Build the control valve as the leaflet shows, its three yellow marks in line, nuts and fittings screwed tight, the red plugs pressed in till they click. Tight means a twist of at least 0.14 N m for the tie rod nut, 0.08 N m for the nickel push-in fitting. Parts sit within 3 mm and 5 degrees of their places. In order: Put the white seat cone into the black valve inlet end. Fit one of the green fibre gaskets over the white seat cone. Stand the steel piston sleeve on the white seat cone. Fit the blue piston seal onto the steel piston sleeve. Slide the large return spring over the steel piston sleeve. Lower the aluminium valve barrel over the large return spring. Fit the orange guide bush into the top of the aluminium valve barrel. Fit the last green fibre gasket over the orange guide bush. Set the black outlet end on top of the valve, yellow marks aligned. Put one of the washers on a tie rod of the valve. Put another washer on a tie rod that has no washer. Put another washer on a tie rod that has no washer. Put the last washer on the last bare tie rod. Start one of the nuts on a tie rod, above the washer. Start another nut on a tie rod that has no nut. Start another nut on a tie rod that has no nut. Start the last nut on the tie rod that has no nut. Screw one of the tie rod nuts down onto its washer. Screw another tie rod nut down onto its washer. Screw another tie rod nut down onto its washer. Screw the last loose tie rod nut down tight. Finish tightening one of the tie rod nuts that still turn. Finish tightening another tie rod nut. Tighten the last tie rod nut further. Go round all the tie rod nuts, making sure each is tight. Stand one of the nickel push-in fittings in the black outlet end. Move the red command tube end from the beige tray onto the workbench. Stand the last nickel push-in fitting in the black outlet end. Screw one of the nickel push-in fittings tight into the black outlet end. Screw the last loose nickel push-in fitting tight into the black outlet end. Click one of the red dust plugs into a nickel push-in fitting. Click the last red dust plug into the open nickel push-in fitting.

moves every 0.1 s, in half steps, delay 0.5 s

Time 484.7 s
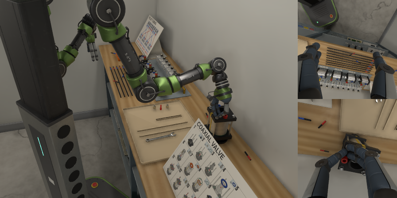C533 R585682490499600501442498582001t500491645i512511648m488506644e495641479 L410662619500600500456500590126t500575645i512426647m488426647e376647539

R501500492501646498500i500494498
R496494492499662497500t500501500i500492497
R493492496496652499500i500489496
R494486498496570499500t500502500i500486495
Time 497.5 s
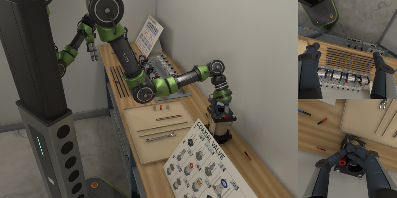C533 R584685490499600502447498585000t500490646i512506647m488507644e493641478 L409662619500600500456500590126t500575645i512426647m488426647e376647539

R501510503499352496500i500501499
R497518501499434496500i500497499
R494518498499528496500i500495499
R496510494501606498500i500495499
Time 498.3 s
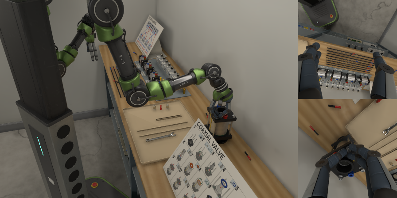C533 R585684490499600500405499530001t500491646i512511647m488506644e486644475 L409662619500600500456500590126t500575645i512426647m488426647e376647539

R498486499496476499500t500504498i500498501
R504482499498396499500t500504498i500502500
R510484497500356500500
R507496498501342498500t500498502i500504499
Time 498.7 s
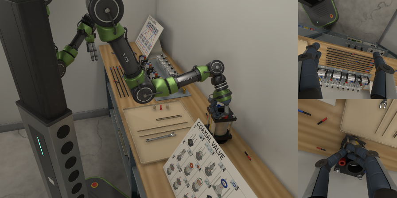C533 R584685490499600501447498585000t500490646i512506646m488507644e493641478 L409662619500600500456500590126t500575645i512426647m488426647e376647539

R504510501499352496500t500497502i500503498
R497518501499434496500i500502499
R496518501499528496500i500499500
R496510494501606498500
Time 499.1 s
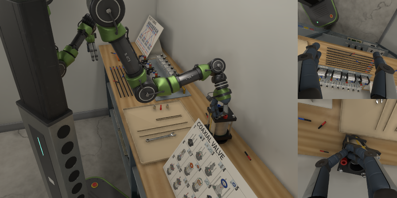C533 R584683490499600500441499581000t500494644i512507647m488507644e494641479 L409662619500600500456500590126t500575645i512426647m488426647e376647539

R499504491500646500500i500498502
R498502493498664499500i500498502
R495498496496654499500i500498502
R494494498496572499500t500501500i500499503
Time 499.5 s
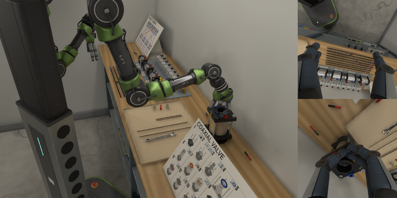C533 R585684490499600500405499530000t500491645i512510646m488506643e486644475 L409662619500600500456500590126t500575645i512426647m488426647e376647539

R498488499497476497500t500502499i500502503
R504486499498398499500i500505503
R510486497501358498500t500500499i500504499
R506498500501342498500t500499501i500508499
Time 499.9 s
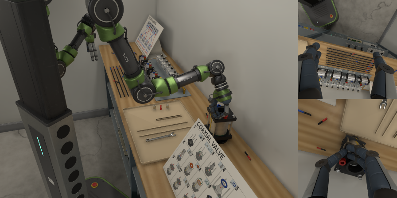C533 R584684489499600501447498585000t500490646i512506646m488506644e493641478 L409662619500600500456500590126t500575645i512426647m488426647e376647539

R503510503499352496500t500499501i500508499
R497518501499432496500i500502499
R494518500499528496500i500497499
R496510494501606498500
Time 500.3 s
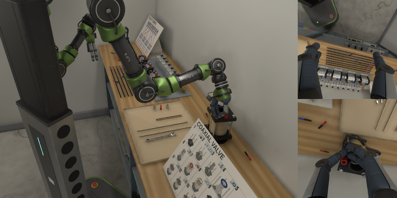C533 R585683490499600500441499581000t500492645i512507648m488506644e494641479 L410662619500600500456500590126t500575645i512426647m488426647e376647539

R499502491500646500500i500492499
R497498490498662499500t500501499i500490500
R494494494496652499500t500502499i500490500
R495480496496572499500t500503497i500489498
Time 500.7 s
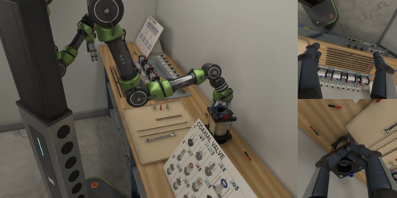C533 R585685490499600500405499530002t500491646i512513647m488506644e486644475 L409662619500600500456500590126t500575645i512426647m488426647e376647539

R498468499496476499500t500504498
R505466498498398499500t500505497i500494495
R508474490498358499500t500501501i500502498
R497486461498348499500t500499502i500505499
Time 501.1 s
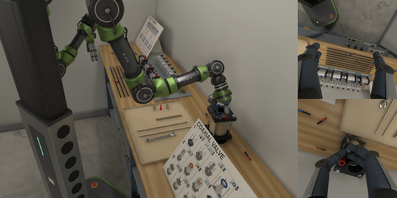C533 R584685490499600502447498585001t500490646i512509648m488506643e492641478 L409662619500600500456500590126t500575645i512426647m488426647e376647539

R485494432499350497500t500498502i500505501
R478498429499382496500
R477502450500426494500t500499500i500502501
R481502475
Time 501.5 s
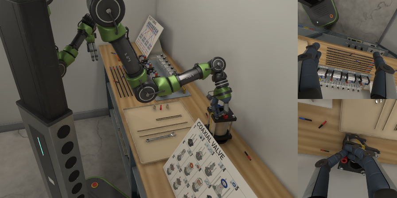C533 R585681490499600501442499581000t500493644i512502646m488506644e494641479 L410662619500600500456500590126t500575645i512426647m488426647e376647539

hold
R494500498500496500500
hold
hold
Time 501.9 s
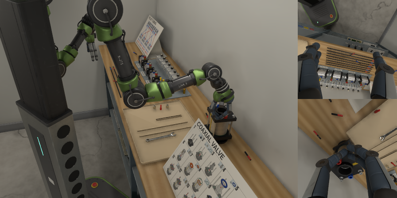C533 R583681481499600500402499521000t500492646i512507646m488506644e484644473 L409662619500600500456500590126t500575645i512426647m488426647e376647539

hold
hold
hold
hold
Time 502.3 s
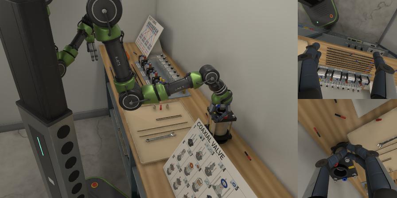C533 R582681480500600500401500511000t500491645i512508646m488506644e480645471 L409662619500600500456500590126t500575645i512426647m488426647e376647539

R511498542
R520498577
R522498577
R514500551
R506504521
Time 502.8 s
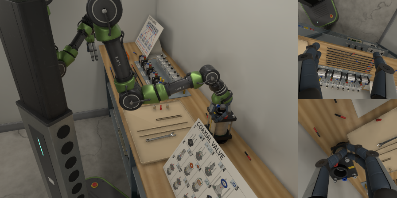C533 R582681479500600500401500511000t500491645i512508646m488506644e480645471 L409662619500600500456500590126t500575645i512426647m488426647e376647539

R500510506
R496516499
R496520499500510500500
R501518496500550500500
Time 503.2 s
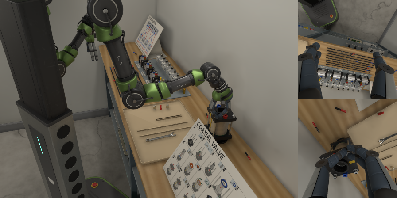C533 R583681486500600500401500511000t500491645i512508646m488506644e484644473 L409662619500600500456500590126t500575645i512426647m488426647e376647539

R504512495500598500500
R504506493500636500500
R501502492501656498500i500502501
R498500493499666497500i500503502
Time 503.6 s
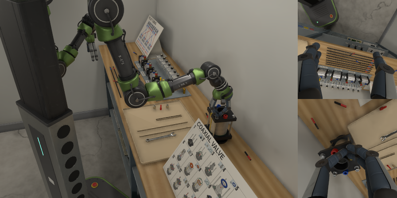C533 R585682490500600500401500511000t500491645i512508646m488506644e485644474 L409662619500600500456500590126t500575645i512426647m488426647e376647539

R495498496497652497500i500503503
R496492501496572499500i500504504
R499486502498474499500
R506484502500396500500i500505503
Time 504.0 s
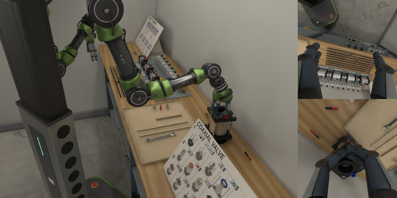C533 R585684490499600500412499547000t500491645i512507646m488506644e488643476 L409662619500600500456500590126t500575645i512426647m488426647e376647539

R509486499500354500500i500500498
R504496499499340497500
R501508503499350496500i500497497
R497516501499432496500
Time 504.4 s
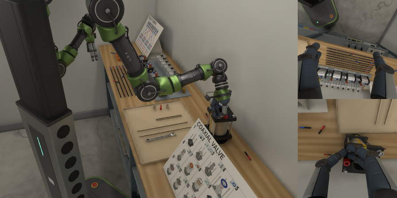C533 R584684489500600501469499595000t500491645i512507647m488506644e497640480 L409662619500600500456500590126t500575645i512426647m488426647e376647539

R496516499499528496500
R498512495501606498500i500501502
R501508492501646498500i500503504
R499504491499662497500i500505504
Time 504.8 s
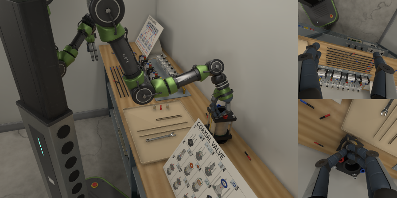C533 R585683490498600501419498559000t500491645i512509647m488506644e490642477 L409662619500600500456500590126t500575645i512426647m488426647e376647539

R494502492496652499500i500508505
R493496496496572499500i500513506
R494490500498476499500i500517506
R500486500500396500500i500520507
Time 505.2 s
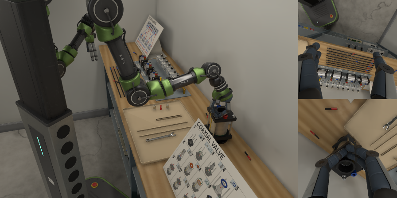C533 R585684490499600500412499548000t500491645i512504644m488506644e488643476 L409662619500600500456500590126t500575645i512426647m488426647e376647539

R504488499500356500500i500520506
R504500499498340499500i500516503
R503510503499352496500i500495498
R499518502499432496500i500487496
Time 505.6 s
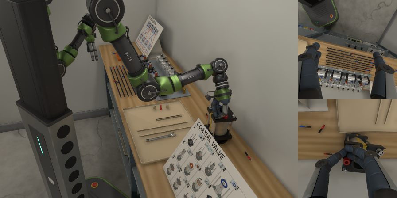C533 R585684489500600501468499595000t500491645i512503644m488506644e497639480 L409662619500600500456500590126t500575645i512426647m488426647e376647539

R496516501499528496500i500486496
R496510494501606498500i500491497
R501500492501646498500i500492497
R498496493499662497500i500489496
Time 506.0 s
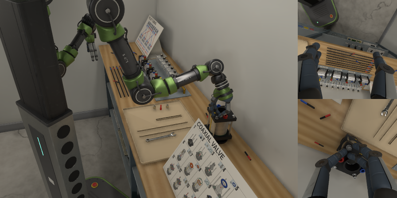C533 R585683490498600501419498559007t500491645i512523651m488506644e490642477 L409662619500600500456500590126t500575645i512426647m488426647e376647539

R494492494496652499500t500502499i500488496
R494486498496572499500t500503499i500488496
R498482499496476499500t500504499
R505482498498396499500t500504499i500496499
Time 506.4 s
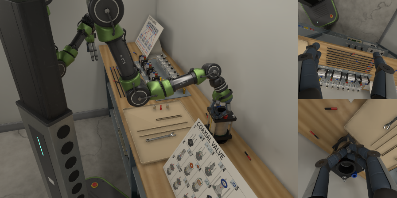C533 R585685490499600500413499548002t500490646i512512648m488506643e488643476 L409662619500600500456500590126t500575645i512426647m488426647e376647539

R510482497501354498500
R507496498501340498500t500499500i500507502
R503510503499350496500
R499518504499432496500
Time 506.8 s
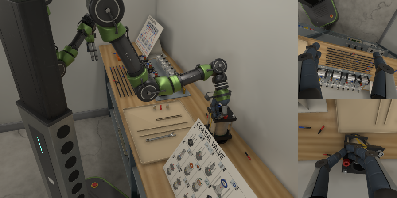C533 R584684490500600501469499595000t500490646i512504645m488508645e497640480 L409662619500600500456500590126t500575645i512426647m488426647e376647539

R496516501499528496500
R498508495501606498500
R501504492501646498500i500502501
R498500493498662499500i500505503
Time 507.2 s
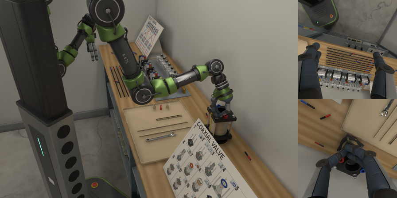C533 R585683490498600501426498568000t500492645i512502645m488507644e490642477 L409662619500600500456500590126t500575645i512426647m488426647e376647539

R495498496498652499500i500508504
R496492501496572499500i500509504
R497486501499476497500i500510505
R504484501498396499500i500510504
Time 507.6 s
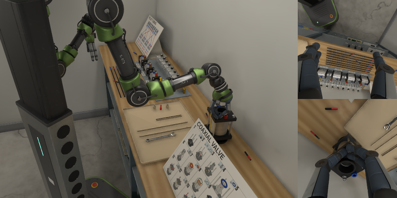C533 R585684490499600500413499548000t500491645i512506645m488506643e488643476 L409662619500600500456500590126t500575645i512426647m488426647e376647539

R507486498500356500500i500506502
R504496499501340498500i500497498
R501508503501352496500i500493497
R497516501499432496500i500493497
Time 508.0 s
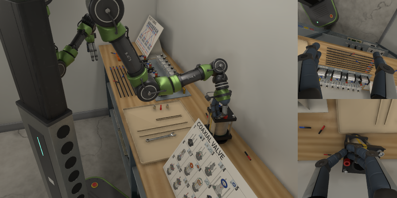C533 R584684489499600501468499595000t500491645i512507646m488506644e497639480 L409662619500600500456500590126t500575645i512426647m488426647e376647539

R496518501499528496500
R498510495499606497500
R501502492501646498500i500498499
R498500493499664497500i500499500
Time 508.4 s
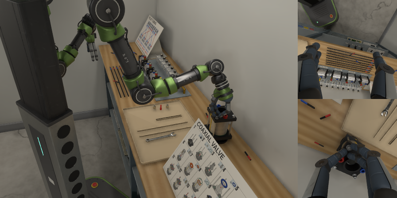C533 R585683490498600500419498559003t500491645i512515650m488506644e490642477 L409662619500600500456500590126t500575645i512426647m488426647e376647539

R495496496497654497500i500499501
R496490499496572499500
R499484502498476499500t500500501i500499502
R504482499500396500500
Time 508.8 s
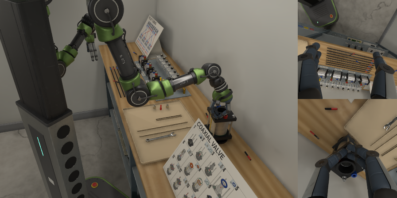C533 R585685490499600500412499548000t500491645i512508646m488506643e488643476 L409662619500600500456500590126t500575645i512426647m488426647e376647539

R509486499501356498500i500500501
R507496498501340498500t500500499i500500499
R503508503499352496500t500500499i500500497
R497516501499434496500
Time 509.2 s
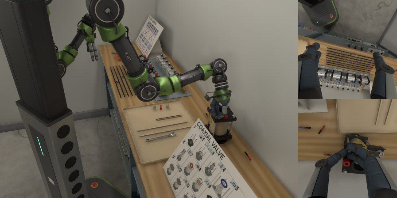C533 R584684489500600501469499595000t500491645i512508647m488506644e497640480 L409662619500600500456500590126t500575645i512426647m488426647e376647539

R494518500499528496500
R496512494499606497500i500501501
R501506490500646500500i500503503
R499504491498664499500i500504504
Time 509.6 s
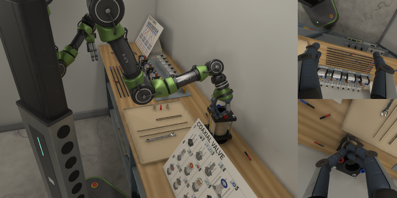C533 R585683490498600501419498559000t500491646i512508648m488506644e490642477 L409662619500600500456500590126t500575645i512426647m488426647e376647539

R491502495498654499500
R493494496496572499500i500507505
R497486497496476499500i500511505
R498486499498398499500i500515506
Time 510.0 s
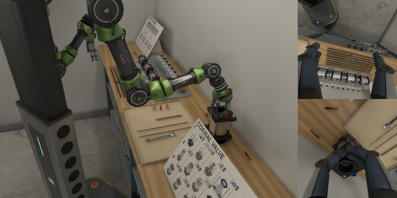C533 R585684490499600501412499548000t500491645i512505643m488506644e488643476 L409662619500600500456500590126t500575645i512426647m488426647e376647539

R495492502498366499500i500518506
R495496502498392499500i500515504
R497498501499434497500i500501500
R500498500499470497500i500491497
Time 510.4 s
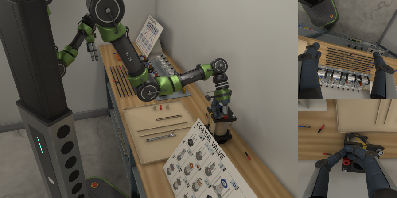C533 R585684490500600501468499595000t500491645i512502644m488506644e497640480 L410662619500600500456500590126t500575645i512426647m488426647e376647539

Ri500488496
Ri500491497
hold
Rm500502503
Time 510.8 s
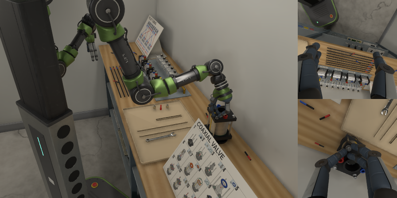C533 R585683490499600501428499569004t500491645i512517650m488506644e490643477 L409662619500600500456500590126t500575645i512426647m488426647e376647539

hold
R496498499
hold
hold
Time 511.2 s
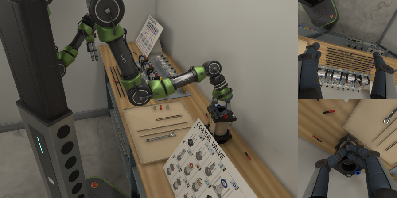C533 R585683490500600500415500553000t500491645i512510647m488506644e488643477 L409662619500600500456500590126t500575645i512426647m488426647e376647539

hold
hold
hold
hold
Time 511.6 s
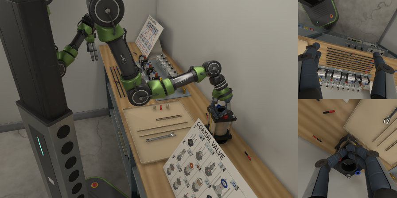C533 R585683490500600500415500553001t500491645i512508647m488508646e488643476 L409662619500600500456500590126t500575645i512426647m488426647e376647539

hold
R498506499502452501500
R500512500502418501500
R499516497500458500500
R499512497501536498500
R500508494501610498500
R501504490501648498500i500499500
R499498491498664499500t500502500
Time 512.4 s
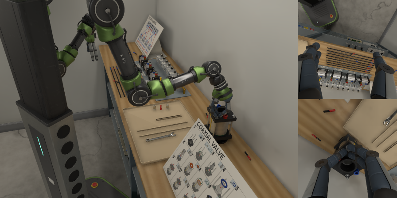C533 R585683490499600500410499544001t500491645i512508647m488508647e488643476 L409662619500600500456500590126t500575645i512426647m488426647e376647539

R496494494496652499500i500500501m500499500
R494488498496572499500t500503500m500496499
R497482501496476499500t500503500m500494499
R503480499498396499500
